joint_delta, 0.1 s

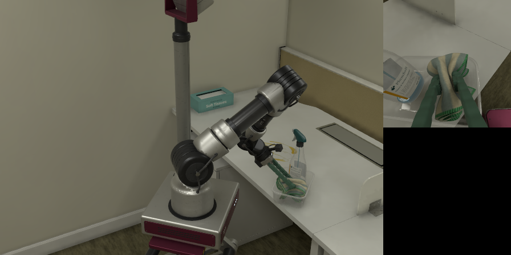R joints -34 52 42 136 66 -73 162, 337 345 83, 68 7 -73, 12 -99 1, 17. Torso joints 173. Camera 453 -1196 1142, -29 84 -47, 95 31 -3

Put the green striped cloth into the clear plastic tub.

R488542479488471484526492
